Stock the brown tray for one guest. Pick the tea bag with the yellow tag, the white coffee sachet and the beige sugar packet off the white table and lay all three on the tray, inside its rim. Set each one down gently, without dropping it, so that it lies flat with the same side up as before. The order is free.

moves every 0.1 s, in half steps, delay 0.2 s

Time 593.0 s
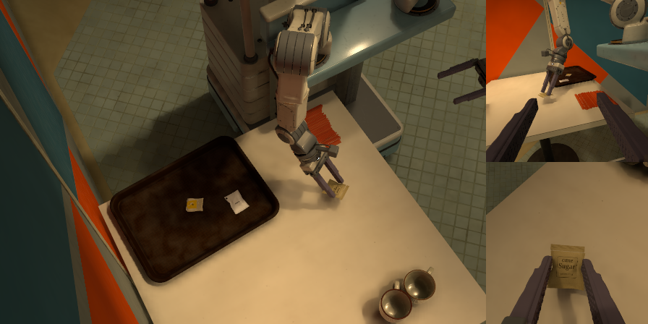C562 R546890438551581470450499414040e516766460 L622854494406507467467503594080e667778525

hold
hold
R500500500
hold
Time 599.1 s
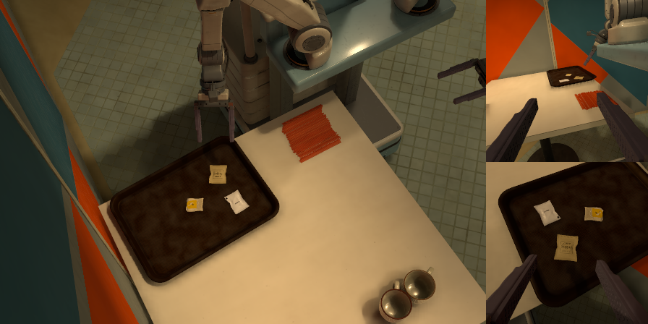C562 R463877470500581441400500501080e479754511 L622854494406507467467503594080e667778526

hold
hold
hold
hold
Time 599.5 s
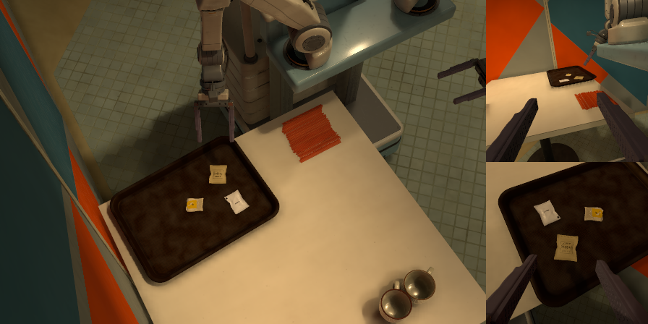C562 R463877470500581441400500501080e479754511 L622854494406507467467503594080e667778526

hold
hold
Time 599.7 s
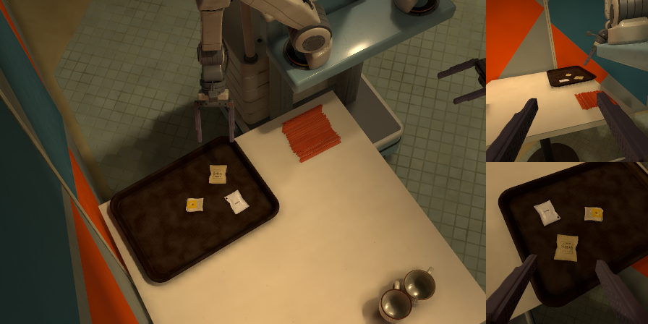C562 R463877470500581441400500501080e479754511 L622854494406507467467503594080e667778526

hold
hold
hold
hold
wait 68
done
